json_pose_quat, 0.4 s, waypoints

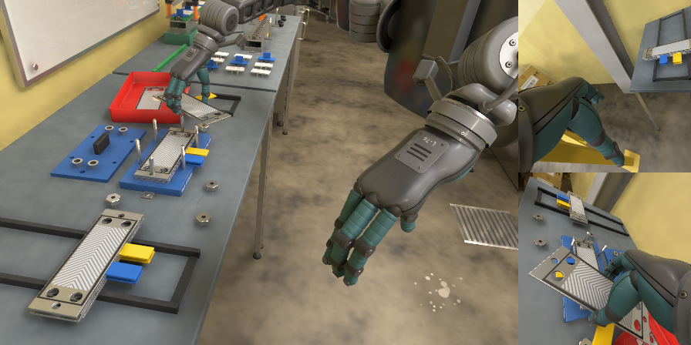R 432 -424 113, 0 0 -100, 98 22 0, 70, tips 15 5 124, 24 91 125, 7 91 125, -10 42 56. L 496 235 229, 0 0 -100, -100 0 0, 96, tips 15 12 123, 21 -106 124, 4 -106 125, -12 -107 122. Base. Camera 792 433 533, -46 -69 -56, -85 53 5
{"right": {"position": [0.432, -0.424, 0.113], "rotation": [0.003, 0.626, 0.780, 0.001], "gripper": 0.070, "thumb": [0.015, 0.005, 0.124], "index": [0.024, 0.091, 0.125], "middle": [0.007, 0.091, 0.125], "ring": [-0.010, 0.042, 0.056]}, "left": {"position": [0.496, 0.235, 0.229], "rotation": [0.000, 0.707, -0.707, 0.000], "gripper": 0.096, "thumb": [0.015, 0.012, 0.123], "index": [0.021, -0.106, 0.124], "middle": [0.004, -0.106, 0.125], "ring": [-0.012, -0.107, 0.122]}, "base": [0.000, 0.000, 0.000]}

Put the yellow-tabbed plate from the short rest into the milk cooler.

{"right": {"position": [0.479, -0.391, 0.113], "rotation": [0.006, 0.808, 0.589, -0.004], "gripper": 0.056, "thumb": [0.016, 0.029, 0.122], "index": [0.023, 0.078, 0.125], "middle": [0.006, 0.080, 0.124], "ring": [-0.010, 0.043, 0.056]}}
